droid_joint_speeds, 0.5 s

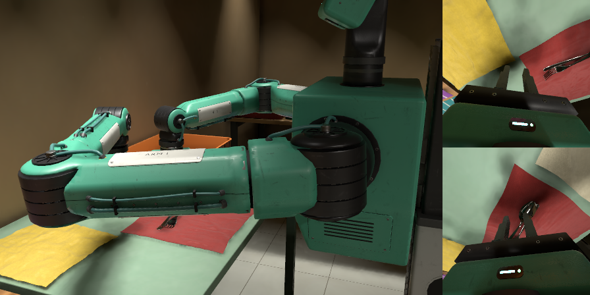R joints 90 41 -94 106 -91 86 -63, 563 -167 54, 0 1 -100, -78 -62 0, 30. L joints 85 21 -84 91 85 -94 32, 606 38 84, 1 0 -100, -61 -79 0, 30. Torso joints 534. Base. Camera -11 852 489, 37 -89 -26, -92 -38 -1

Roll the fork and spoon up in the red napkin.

[-0.01, 0.06, 0.01, -0.10, 0.00, 0.00, -0.87, 0.73, -0.04, -0.08, 0.00, -0.06, -0.04, 0.00, 0.51, 0.69, 0.000, 0.000, 0.000, 0.000]
